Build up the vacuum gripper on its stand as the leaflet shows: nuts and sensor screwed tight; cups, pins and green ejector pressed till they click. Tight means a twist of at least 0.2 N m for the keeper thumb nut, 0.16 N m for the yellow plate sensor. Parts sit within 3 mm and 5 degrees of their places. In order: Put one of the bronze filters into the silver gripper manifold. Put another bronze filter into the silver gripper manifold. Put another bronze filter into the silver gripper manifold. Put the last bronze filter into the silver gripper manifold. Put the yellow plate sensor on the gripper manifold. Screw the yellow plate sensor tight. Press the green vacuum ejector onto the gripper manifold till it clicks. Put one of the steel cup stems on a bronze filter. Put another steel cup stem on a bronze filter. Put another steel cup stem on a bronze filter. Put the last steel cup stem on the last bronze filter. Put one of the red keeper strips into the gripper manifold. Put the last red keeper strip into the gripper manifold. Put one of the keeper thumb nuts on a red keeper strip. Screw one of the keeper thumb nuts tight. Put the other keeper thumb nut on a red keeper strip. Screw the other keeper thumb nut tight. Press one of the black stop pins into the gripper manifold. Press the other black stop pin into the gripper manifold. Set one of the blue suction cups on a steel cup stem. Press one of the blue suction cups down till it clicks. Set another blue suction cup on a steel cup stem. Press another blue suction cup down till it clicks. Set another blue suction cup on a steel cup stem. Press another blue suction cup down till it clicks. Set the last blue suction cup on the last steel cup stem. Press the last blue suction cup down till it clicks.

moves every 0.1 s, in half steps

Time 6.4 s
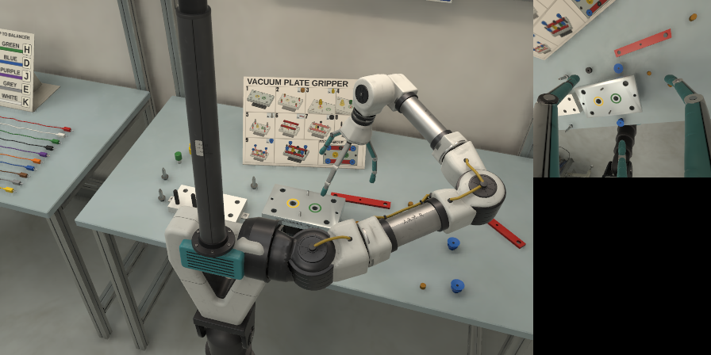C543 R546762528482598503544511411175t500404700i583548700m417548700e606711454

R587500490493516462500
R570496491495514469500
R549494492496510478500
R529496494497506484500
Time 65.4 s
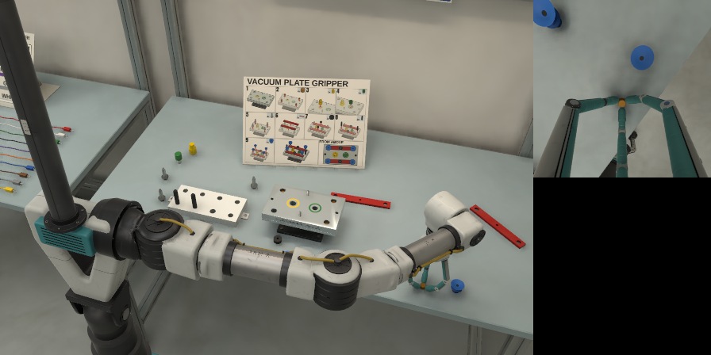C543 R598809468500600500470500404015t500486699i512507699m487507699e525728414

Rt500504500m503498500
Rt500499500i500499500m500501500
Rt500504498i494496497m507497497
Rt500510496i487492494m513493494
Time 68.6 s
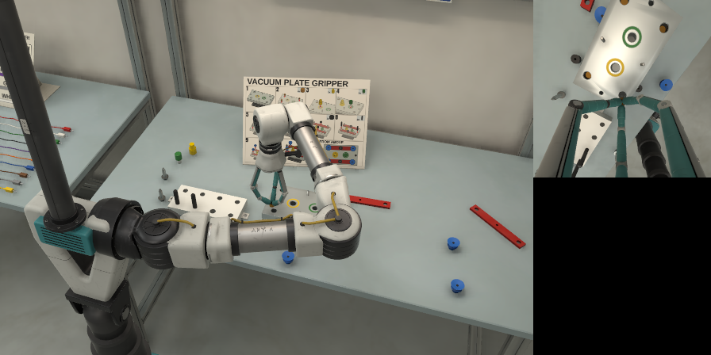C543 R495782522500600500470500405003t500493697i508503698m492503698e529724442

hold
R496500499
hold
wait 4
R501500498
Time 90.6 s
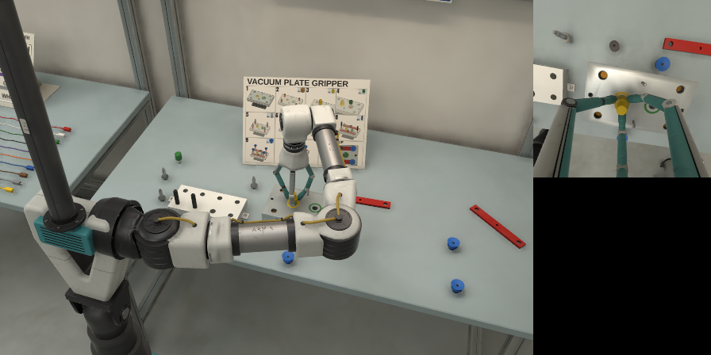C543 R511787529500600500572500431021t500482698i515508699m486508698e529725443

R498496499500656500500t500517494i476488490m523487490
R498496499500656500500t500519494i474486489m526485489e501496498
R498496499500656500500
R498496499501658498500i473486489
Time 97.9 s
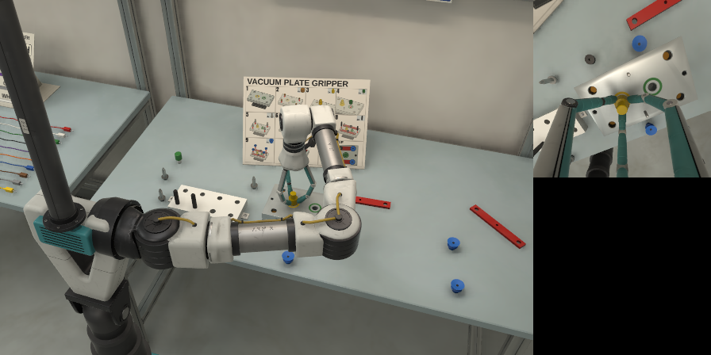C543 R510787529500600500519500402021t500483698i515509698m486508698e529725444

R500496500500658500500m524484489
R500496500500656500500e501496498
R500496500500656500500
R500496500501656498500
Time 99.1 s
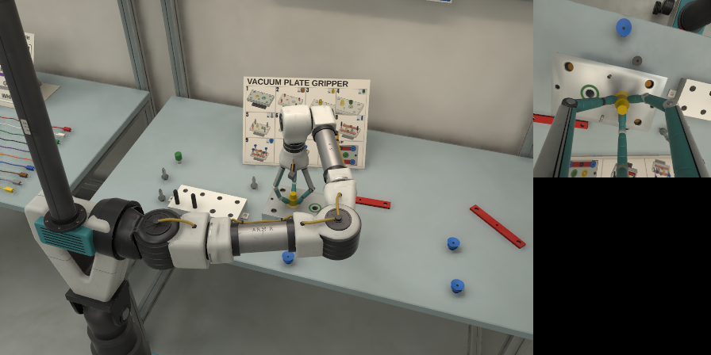C543 R511787530500600501425500566020t500483698i515509698m487508698e529725443

R499496497498622499500
R499496497498584499500
hold
R497496497500520500500
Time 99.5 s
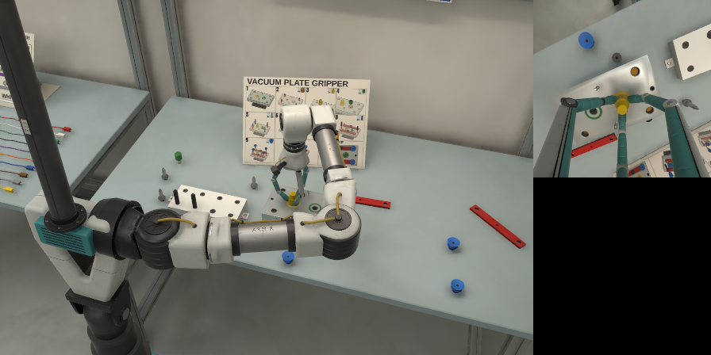C543 R511787530500600500469500595020t500483698i515509698m487508698e529725444

hold
hold
hold
R496496499500502500500t500513496i481490493m518488492
R496496499500498500500t500504499i494496498m506496498
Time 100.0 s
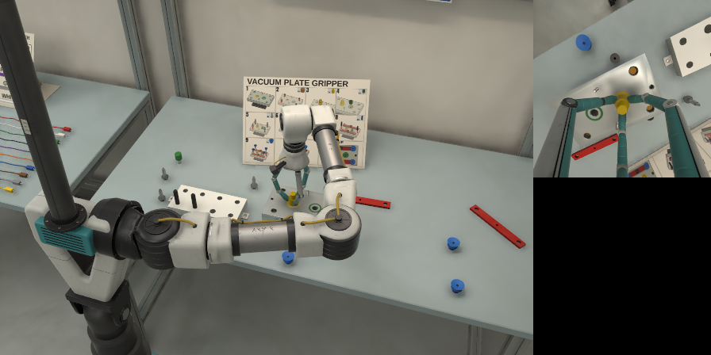C543 R511787530500600500473500596021t500483698i515509698m486508698e529725443

R496496499500470500500t500499500i501500500m499500500e500494494
R496498499500434500500t500499500i501501500m499501500
R498498499500396500500t500498500i501501500m499501500
R498498499500370500500t500498500i502500500m499501500
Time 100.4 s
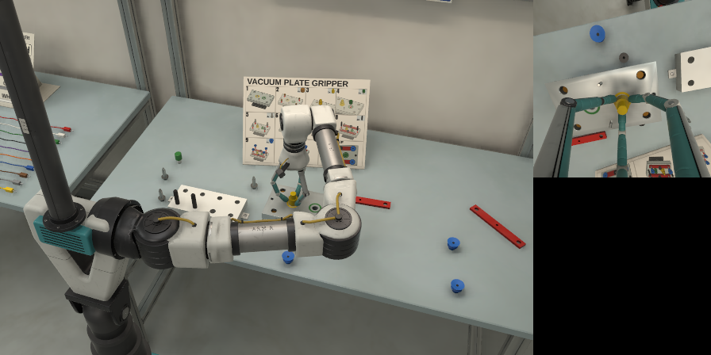C543 R511787530500600500442500581026t500480698i517511699m484510699e529725443

R498498499500356500500t500496500i503501500m498502500
R496496499500348500500t500498500
R497496497500346500500t500499500i502501500m496502500
R496496499500344500500t500498500i502501500m496502500e501498498
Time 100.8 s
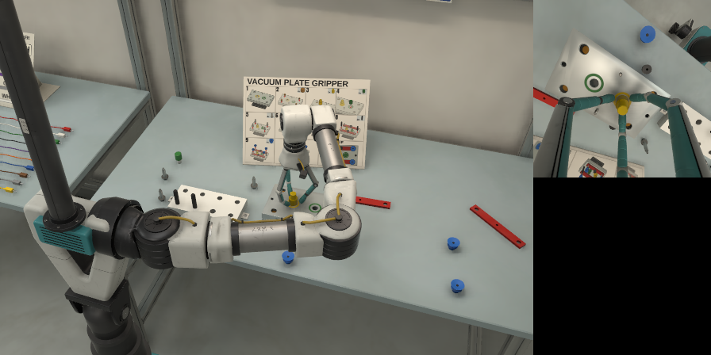C543 R511787530500600500401500515033t500477698i520512699m480512699e529725444

R498498499500344500500t500497501i502501501
R498498499502344501500i502501501
R496496499502344501500m499500501
R497496497502344501500
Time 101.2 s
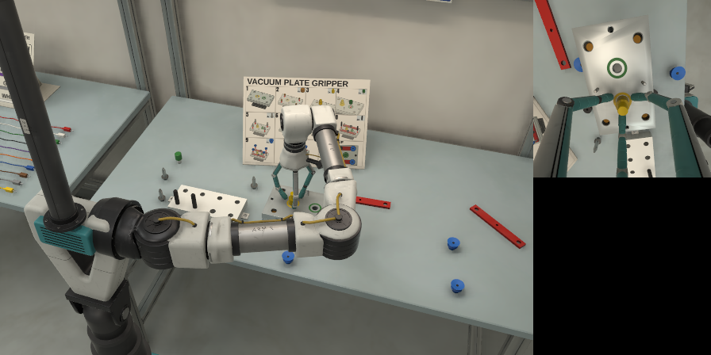C543 R511787530499600500422500437038t500474699i522513700m478513699e529725443

R496496499500344500500
R498498499500344500500e501496498
R498498499500344500500
R498498499500344500500
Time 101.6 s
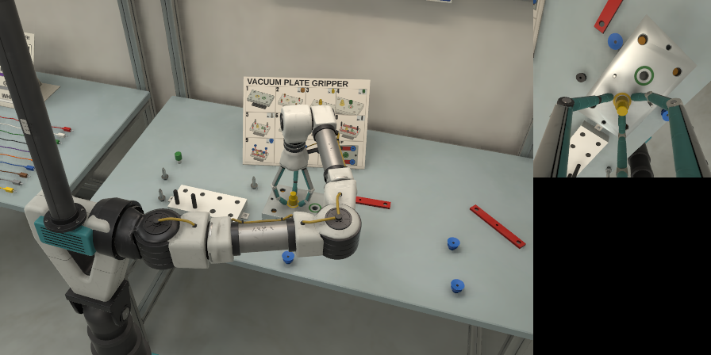C543 R511787530500600500494500400038t500474699i522513700m478513700e529725444

R497496497502344501500
R496496499502344501500
R496498499502344501500
R498498499500344500500
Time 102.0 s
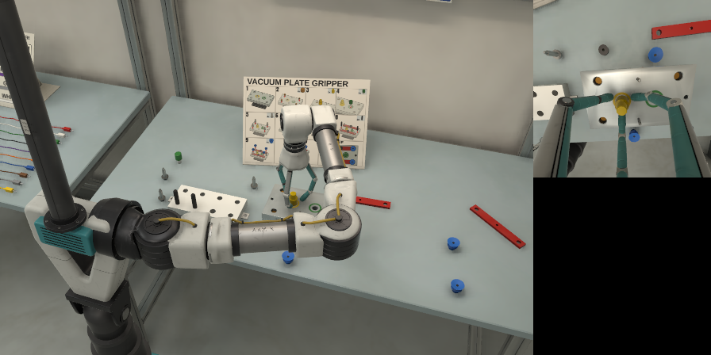C543 R511787530499600500570500428038t500474699i522513700m478513700e529725443

R498498499500344500500e500498500
R498496499500344500500
R496496499500344500500
R496498499500344500500
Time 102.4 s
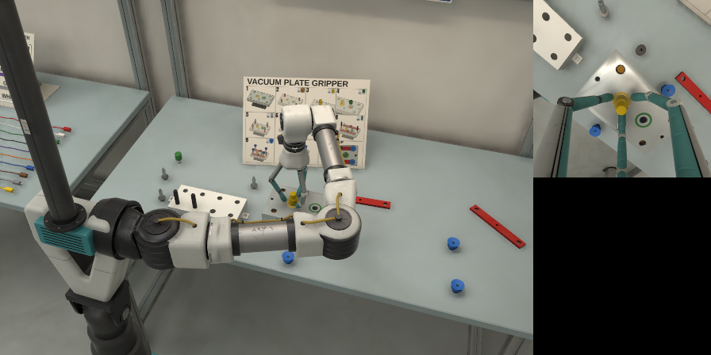C543 R511787530500600500600500503038t500474699i522513700m478513700e529725444

R496498499500344500500
R496498499500344500500
R496496499500344500500e500498492
R499496497500346500500t500502501i497498500m503498500
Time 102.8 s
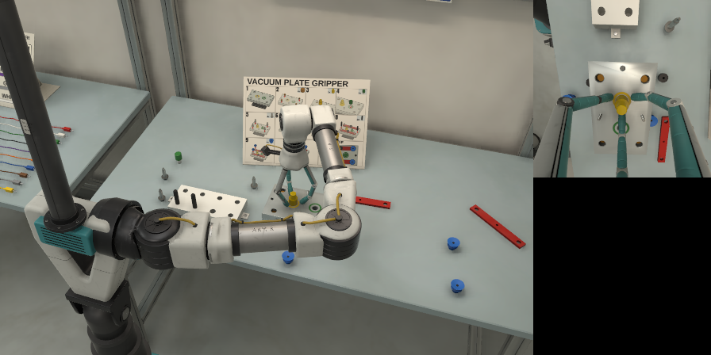C543 R511787530500600500565500576038t500475699i522513700m478513700e529726444

R499496497500358500500t500508501i492495500m508496500
R498498499500376500500t500501499i498498499m502499499
R498498499500414500500t500508497i490494497m510494497
R496498499500458500500t500514496i483490494m517490494
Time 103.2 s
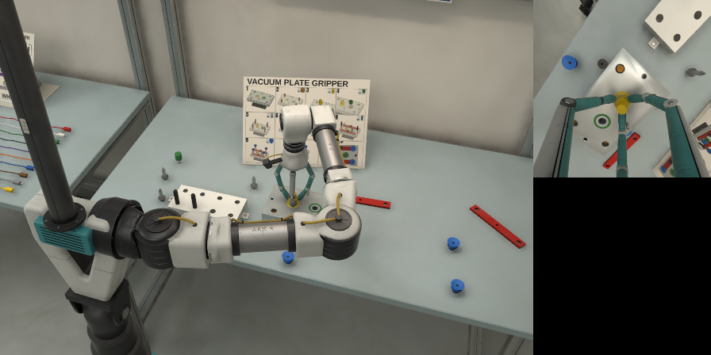C543 R511787530500600500509500600023t500481698i515510699m485508698e529725444

R496496499500514500500t500520494i476486490m524486490
R496496499500560500500t500514496i481488493m518490494
R496498499500600500500i482487493
R496496499500628500500e501496498
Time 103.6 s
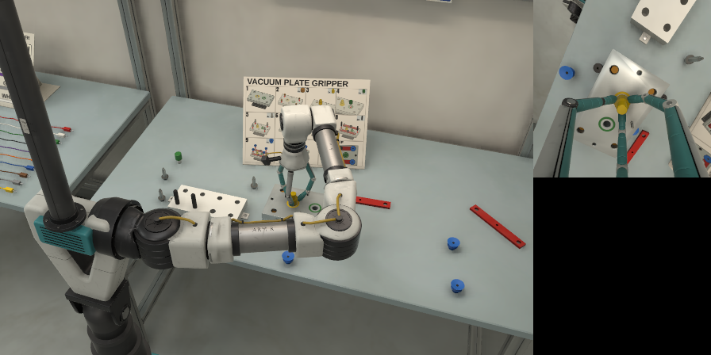C543 R511787530500600500538500593021t500482698i515509699m486508699e529726444

R496498499500644500500m518490493
R496498499500652500500
R496498499500654500500
R496498499501656498500t500516495i479486491m520489492
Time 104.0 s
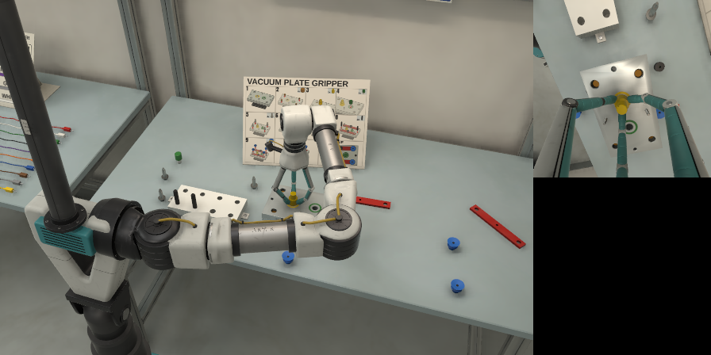C543 R511787529500600500588500547021t500482698i515509699m486508699e529725444

R497498501501656498500t500518494i476485490m523487490
R497498501501656498500t500520493i474483488m526486488e500496494
R497498501500656500500
R497498501500656500500
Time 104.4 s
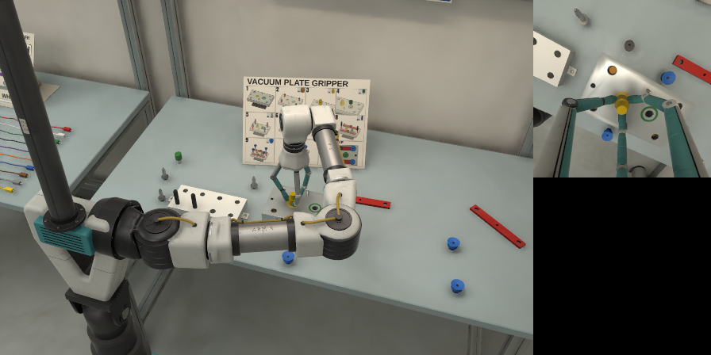C543 R511787529500600500594500467020t500483698i514509699m486508699e529725444

R497498501500656500500
R499496502501656498500
R500496500501656498500
R500496500501656498500
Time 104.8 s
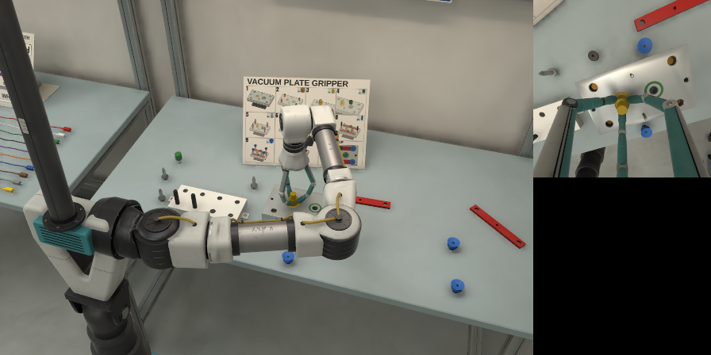C543 R510787529500600500530500404020t500483698i514509699m486508699e529725444

R500498500501658498500e501496496
R500498500501658498500
R500496500501658498500
R500496500500656500500
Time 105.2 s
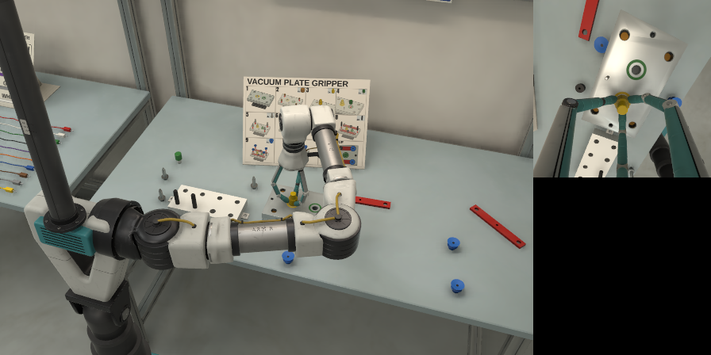C543 R510787530500600500449500414020t500483698i514510699m487508699e529725444

R501496498500656500500
R501498498500656500500
R501498498501656498500
R501498498501656498500e500496494
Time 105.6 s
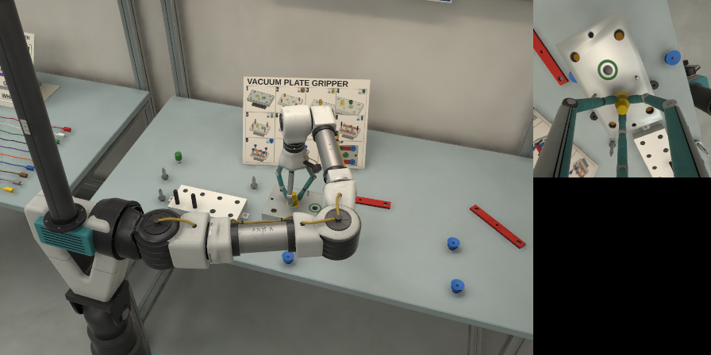C543 R511787530500600500402500479020t500483698i515510699m487508698e529725443

R499496497500656500500
R499496497500656500500
R499498497500656500500
R499498497500654500500
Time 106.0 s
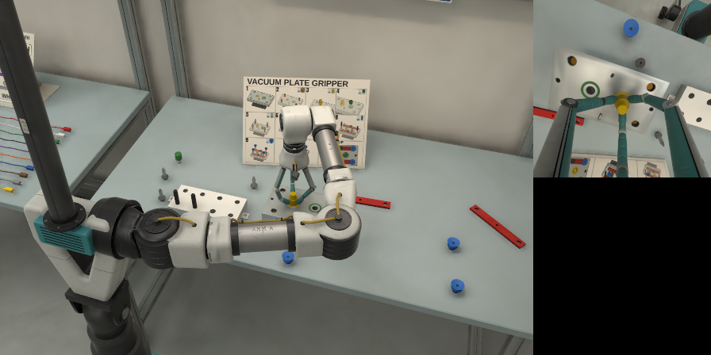C543 R511787530500600500419500558020t500483698i515509699m487508698e529725443

R499496497500642500500
R499496497500622500500
R497496497500584500500
Rt500513496i482487493m517490493
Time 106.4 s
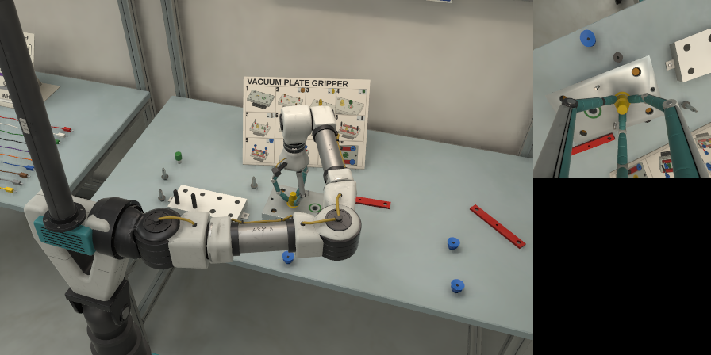C543 R511787530500600500467500594020t500483698i515509699m487508698e529725443

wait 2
Ri481487492
Rt500515495i478485490m520488491
Rt500512497i482488493m516491494
R496498499498502499500t500504499i494496498m506497498
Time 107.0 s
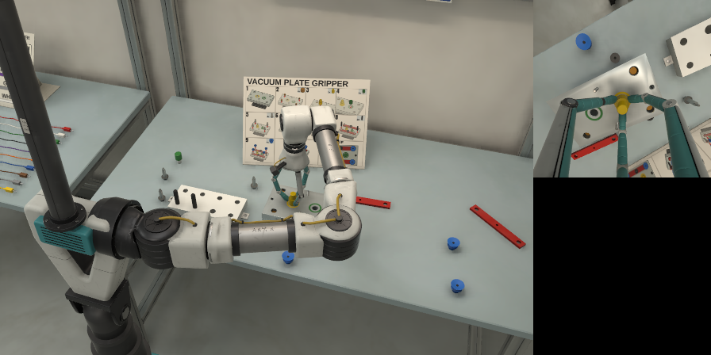C543 R511787530500600500472500596021t500483698i515509699m487509699e529725443

R496498499498500499500t500499500i501500500m499500500
R496498499500476500500t500499500i501501500m499501500e500494500
R496498499500442500500t500498500i502501500m499501500
R498496499500404500500t500498500i502501500m499501500
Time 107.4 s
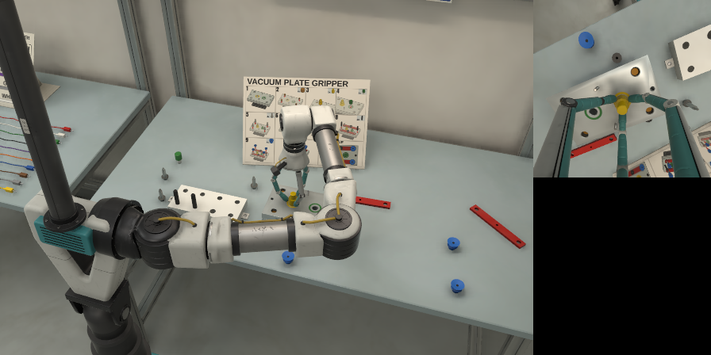C543 R511787530500600500463500593026t500481699i517511699m485510699e529725443

R498496499500374500500t500495500i505502500m495503500
R498496499500358500500m494503500
R496498499500350500500t500497500
R496498499500346500500t500498501
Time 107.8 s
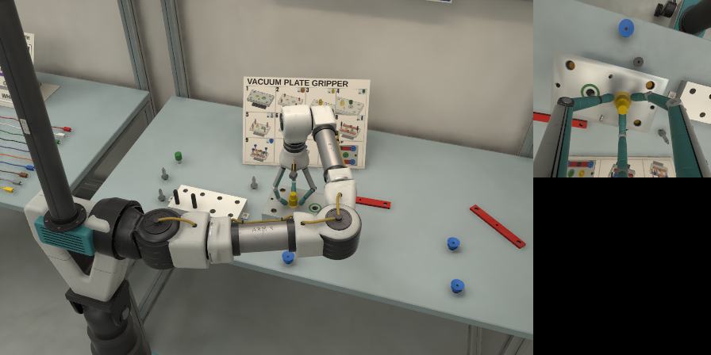C543 R511787530500600500412500547037t500476699i522513699m479513699e529725444

R496498499500344500500i501500500e501498498
R498496499500344500500
R498496499500344500500
R499496497500344500500
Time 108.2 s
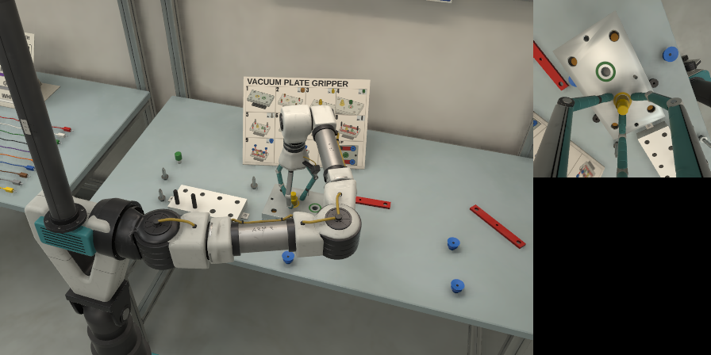C543 R511787530500600500406500467038t500474700i522513699m478513699e529725444

R497498497500344500500
R496498499502344501500e499498496
R496498499502344501500
R496496499502344501500
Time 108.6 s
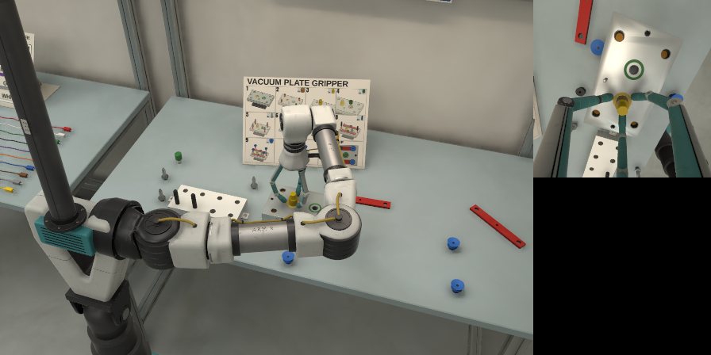C543 R511787530500600500451500413038t500474700i522513699m478513699e529725443

R497498497500344500500
R498498499500344500500
R498498499500344500500
R498496499500344500500
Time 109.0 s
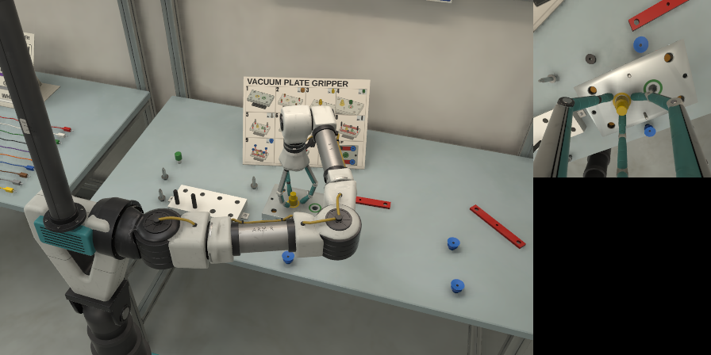C543 R511787530500600500541500409038t500474700i522513699m478513699e529725444

R496496499500346500500t500503500i498499500m501499500e501498498
R496496499500360500500t500509500i493496500m506496500
R496496499500382500500t500501500i498499500m501499500
R498496499500422500500t500507498i491495497m509495498
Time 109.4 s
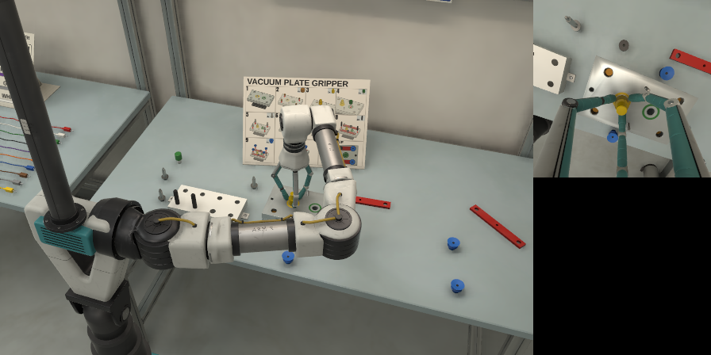C543 R511787530500600500590500456029t500480700i518510700m481511699e529725444

R499498497500464500500t500514496i483490494m517490495
R498498499500512500500t500520494i476486491m524486491
R498498499500550500500t500521492i475486489m525485489
R498498499500592500500
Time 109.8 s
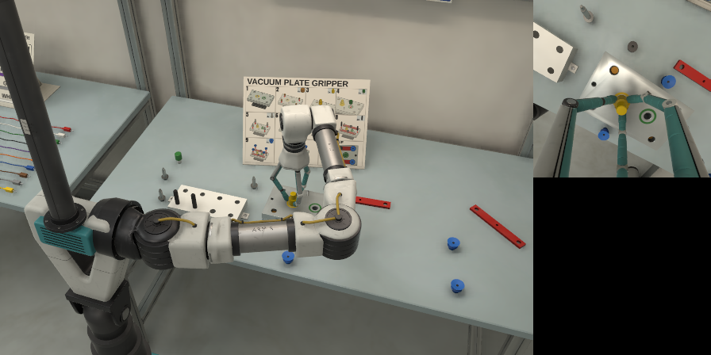C543 R511787530500600500595500470021t500483698i514508698m486509698e529725444

R498498499500622500500i476486490
R499498497501642498500t500520493e500496494
R499498497501650498500
R496498499501654498500
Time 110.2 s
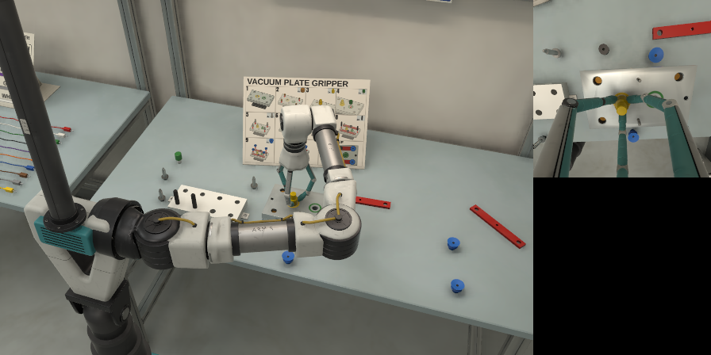C543 R511787530500600500555500416020t500483698i514508698m486509698e529725444

R496498499500656500500
R498498499500656500500
R498498499500656500500
R498498499501656498500e501498498
